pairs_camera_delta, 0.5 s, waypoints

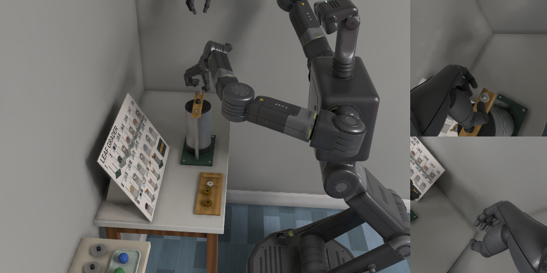R -22 -520 1819, 0 81 59, -98 13 -18, 27, tips 15 26 124, 21 68 126, 4 68 125, -12 68 121, -28 70 109. L -25 -187 1751, 5 80 60, 78 34 -53, 18, tips 17 -24 107, 17 -69 107, 6 -44 74, -9 -40 64, -21 -39 59. Base. Camera 1132, 0 -81 -59

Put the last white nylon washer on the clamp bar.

R: position x=+0 y=+0 z=+0 rotation rx=+0.2 ry=+0.1 rz=-0.1 grip=+1 index index_x=+0 index_y=+1 index_z=+0 middle middle_x=+0 middle_y=+0 middle_z=+0 ring ring_x=+0 ring_y=+0 ring_z=+0 little little_x=+0 little_y=+0 little_z=+0 | L: position x=+38 y=+34 z=-53 grip=+3 thumb thumb_x=+0 thumb_y=+2 thumb_z=-1 index index_x=+0 index_y=-2 index_z=+0 middle middle_x=+0 middle_y=+0 middle_z=+0 ring ring_x=+0 ring_y=+0 ring_z=+1 little little_x=+0 little_y=+0 little_z=+0 | base forward=+0 left=+0 turn_left=+0.0
